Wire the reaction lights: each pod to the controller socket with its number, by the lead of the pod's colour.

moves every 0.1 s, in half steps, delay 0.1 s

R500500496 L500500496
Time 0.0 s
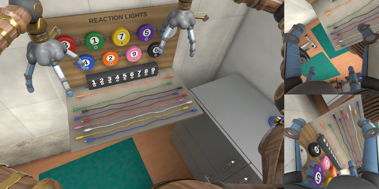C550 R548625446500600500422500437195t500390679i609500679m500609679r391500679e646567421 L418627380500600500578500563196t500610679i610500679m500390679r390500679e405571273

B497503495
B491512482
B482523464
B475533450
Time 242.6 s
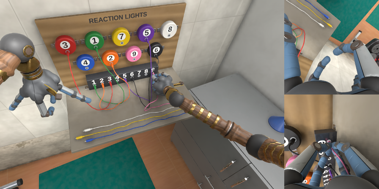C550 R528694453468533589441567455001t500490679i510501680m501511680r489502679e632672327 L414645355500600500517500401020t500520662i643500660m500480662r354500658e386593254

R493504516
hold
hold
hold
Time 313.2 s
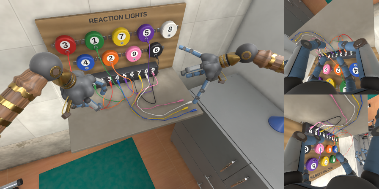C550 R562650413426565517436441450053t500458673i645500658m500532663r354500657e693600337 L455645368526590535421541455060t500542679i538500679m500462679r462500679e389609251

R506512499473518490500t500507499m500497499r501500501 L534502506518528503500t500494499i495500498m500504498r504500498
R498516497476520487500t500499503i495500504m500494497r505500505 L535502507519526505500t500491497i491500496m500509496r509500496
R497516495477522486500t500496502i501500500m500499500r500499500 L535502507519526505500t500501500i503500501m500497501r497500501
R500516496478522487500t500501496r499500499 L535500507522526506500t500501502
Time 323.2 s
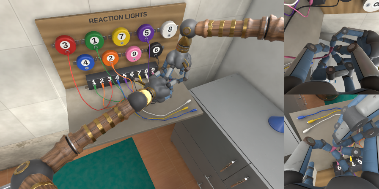C550 R546663417489598485420501561006t500487663i615500677m500513663r385500677e637567374 L540659408557534574459434562027t500523678i523500678m500476678r477500678e421643284

Li502500501m500499501r498500501
hold
hold
Lt500496501i496500501m500504501r504500501
L499500498
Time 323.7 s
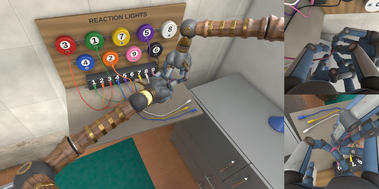C550 R546663417489598485420501561006t500487663i615500677m500513663r385500677e637567374 L541660409557534575459433562027t500523678i523500678m500477678r477500678e422644284

Lt500495500i495500500m500505500r505500500
Lt500494500i494500500m500506500r506500500
Lt500495500i494500500m500506500r506500500
Lt500495500i494500500m500506500r506500500
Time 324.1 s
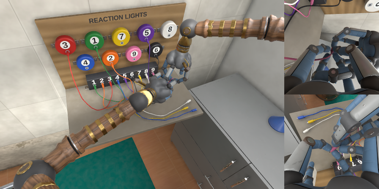C550 R546663417489598485420501561006t500487663i615500677m500513663r385500677e637567374 L541660409557534575459433562017t500517679i518500679m500482679r482500679e422644284

Lt500494499i493500499m500506499r507500499
Lt500494499i493500499m500506499r507500499
Lt500496499i493500499m500506499r507500499
Lt500499499i497500498m500502499r503500498
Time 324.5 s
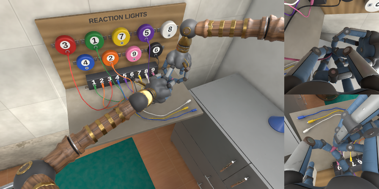C550 R546663417489598485420501561006t500487663i615500677m500513663r385500677e637567374 L541660409557534575459433562006t500512679i512500680m500487679r488500680e422644284

Lt500495497i491500495m500508496r509500495
Lt500491495i487500492m500512493r513500492
Lt500489495i484500491m500515492r516500491
Lt500490495m500514492
hold
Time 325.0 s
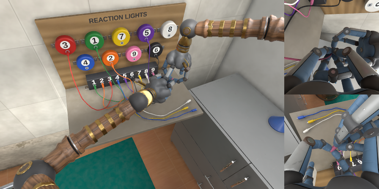C550 R546664417489598485420501561006t500487663i615500677m500513663r385500677e637567374 L541660409557534575459433562002t500510679i511500680m500489680r489500680e422644284

L499502498
L500502500
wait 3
Rt500504497m500494496
Rt500501500m500499500
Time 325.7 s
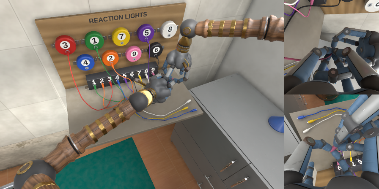C550 R546664417489598485420501561006t500487663i615500677m500513663r385500677e637567374 L541660409557534575459433562002t500510679i511500680m500489679r489500680e422644284

Rt500499500m500501500
Rt500498499m500501499
Rt500498499m500502499
Rt500497499i502500499m500503499r498500499
